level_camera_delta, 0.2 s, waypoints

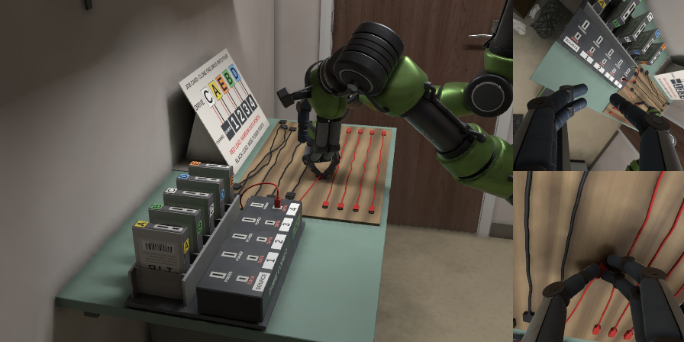R 166 663 1395, 0 100 0, 99 0 10, 4, tips 0 -6 144, 12 21 147, -12 9 147. L 83 366 878, -19 92 33, -30 -38 88, 32, tips 0 25 146, 12 -24 146, -12 -24 147. Base. Camera 690, -1 43 90, 100 2 0

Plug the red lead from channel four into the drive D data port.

R502494511500500500496t500511494i500500500m500481491 L500500500500500500501t500500500i500500500m500500500 B500500500
